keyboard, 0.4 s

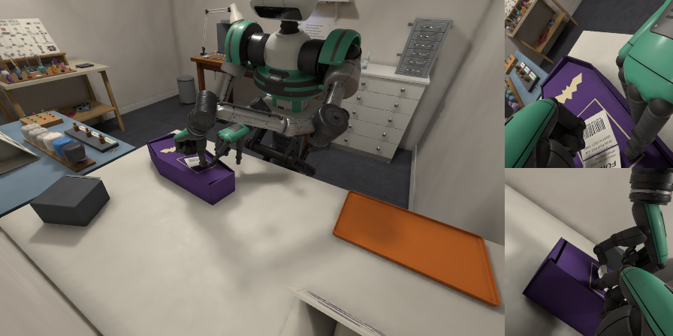R -77 439 627, -27 93 -26, -68 -38 -63, 72, tips 15 -12 123, 15 106 124, 6 44 74, -10 41 66, -21 39 59. L -163 407 581, -5 99 -12, 60 -7 -80, 13, tips 17 -13 108, 21 -42 63, 5 -40 64, -10 -40 66, -21 -39 60. Base. Camera 1272, 2 59 81, 100 -3 0

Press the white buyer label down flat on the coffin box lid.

R> x15 index 0 -1 0 L> a2 f3 w3 k10 q1 l7 x3
